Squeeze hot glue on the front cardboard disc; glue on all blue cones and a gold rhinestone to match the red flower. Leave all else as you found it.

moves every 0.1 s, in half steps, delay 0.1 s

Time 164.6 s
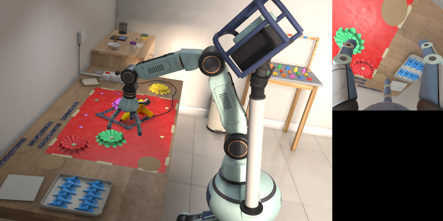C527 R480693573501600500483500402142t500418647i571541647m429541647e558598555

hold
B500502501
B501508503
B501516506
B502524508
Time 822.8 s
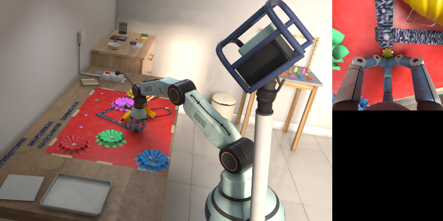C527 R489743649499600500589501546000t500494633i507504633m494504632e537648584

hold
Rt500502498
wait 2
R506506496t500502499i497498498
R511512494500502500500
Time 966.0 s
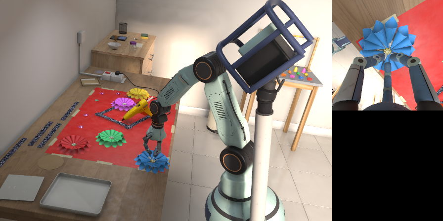C527 R514730579500600500455500589015t500484646i513507646m486508647e555600541

hold
R500502500
R500504500
R500504500
R500504500
R500506500
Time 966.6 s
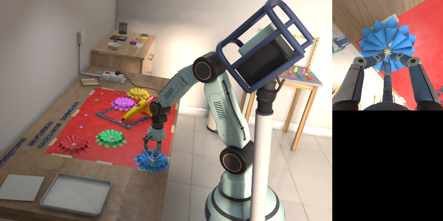C527 R514731579499600500455500589015t500484646i513507646m486508647e554600541

R500506500
R500506500
R500506500
R500504500
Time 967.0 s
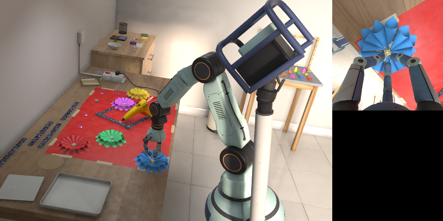C527 R514732579499600500455500589015t500484646i513507646m486508647e553601542

R500502500
hold
hold
R500510500
R500520500
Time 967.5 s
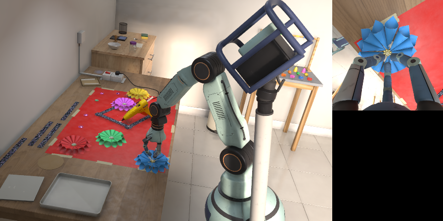C527 R515733579500600500455500589015t500484646i513507646m486508647e553601542

R500522500
R500520500
R500518500
R500514500
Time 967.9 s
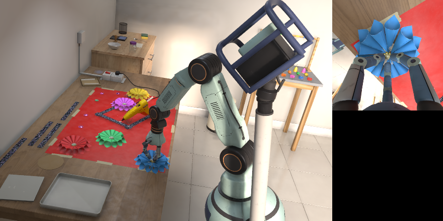C527 R515738579500600500455500589015t500484646i513507646m486508647e550604544

R500508500
hold
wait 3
R500502500
R500506500
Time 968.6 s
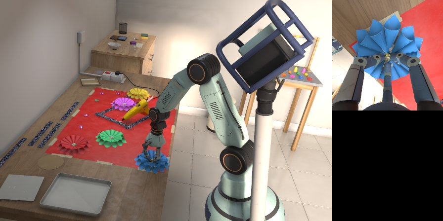C527 R515739579499600500455500589015t500484646i513507646m486508647e550604545

hold
hold
hold
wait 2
R500502500
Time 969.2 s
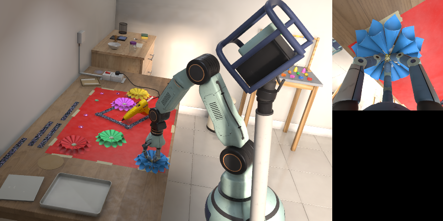C527 R515740579500600500455500589015t500484646i513507646m486508647e549604545

hold
hold
hold
Rt500504500i496498500m505497499
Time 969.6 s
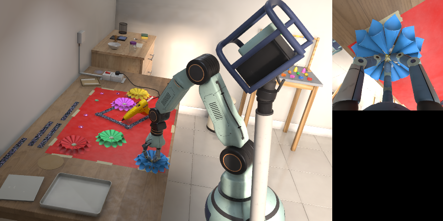C527 R515740579500600500455500589015t500485646i513507646m486508647e549605545

R499498502
Rt500504500
Rt500504500i496498500m504498500
Rt500504500i496498500m504498500
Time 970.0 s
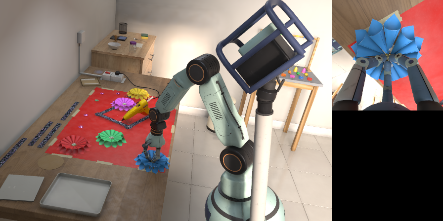C527 R514740580500600500455500589006t500489646i510506647m491506646e549604545

Rt500504500i498499500m499500500
Rt500501500i498499499m502499499
Rt500501499i497499498m503498498
hold
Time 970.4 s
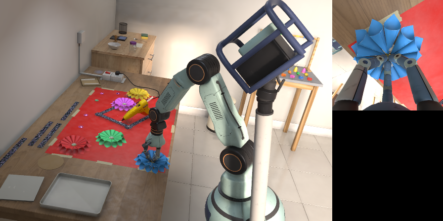C527 R514739580499600500455500589005t500490647i509505647m490506647e549604545

hold
hold
R500502500501492498500
R500502500501484498500
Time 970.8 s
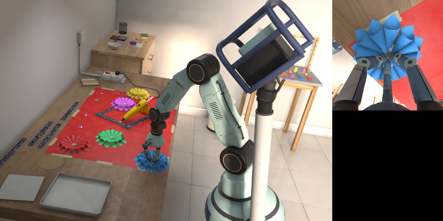C527 R514740580500600500453500588005t500490647i509505647m490505647e549604545

R500502500500480500500
R502502501500480500500
R502502501500482500500
R500502500500482500500
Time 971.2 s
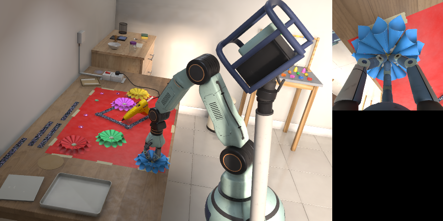C527 R515740580500600500441500581005t500490647i509506647m490505647e549604545

R500502500500484500500
R501502498500486500500
hold
hold
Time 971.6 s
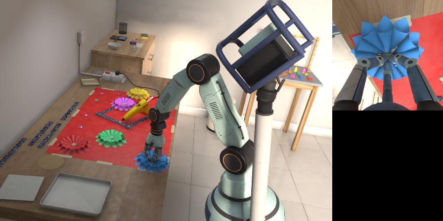C527 R515740580500600500433500575005t500490646i509506647m490505647e549604545

hold
R500500500t500499500i499499499m501500499
R500498500t500492500i506503500m495504500
R500492500t500485500i513507500m488508500
